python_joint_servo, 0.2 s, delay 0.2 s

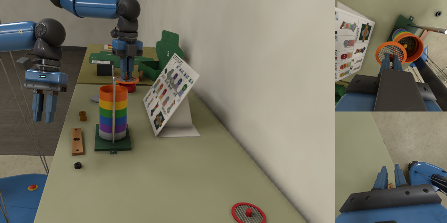R joints 11 1 101 -20 -97 -105, 435 -361 184, 0 -34 -94, -100 -1 0, 22. L joints -28 41 52 0 -94 -30, 597 -59 238, 0 0 -100, -85 -52 0, 12. Torso joints 825. Base. Camera 772 -1018 513, -1 92 -38, 99 5 9
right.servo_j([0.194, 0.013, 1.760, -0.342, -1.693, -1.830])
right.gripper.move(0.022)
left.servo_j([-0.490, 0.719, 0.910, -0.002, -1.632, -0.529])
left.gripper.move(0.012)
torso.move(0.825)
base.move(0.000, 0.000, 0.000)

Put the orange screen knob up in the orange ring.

right.servo_j([0.193, 0.015, 1.758, -0.342, -1.694, -1.829])
left.servo_j([-0.579, 0.683, 0.939, 0.001, -1.623, -0.466])
left.gripper.move(0.000)
